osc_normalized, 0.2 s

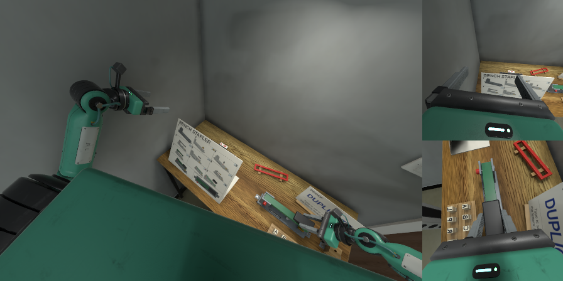R 358 -334 106, 23 57 -79, 93 -37 0, 41. L 492 374 474, 77 -29 -57, -41 -91 -9, 110. Base. Camera 124 23 836, 57 20 -80, 32 -95 0

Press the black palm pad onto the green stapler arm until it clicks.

[-0.001, 0.002, -0.025, 0.000, 0.000, 0.000, 0.98, 0.000, 0.000, 0.000, 0.000, 0.000, 0.000, -1.00, 0.000, 0.000, 0.000]
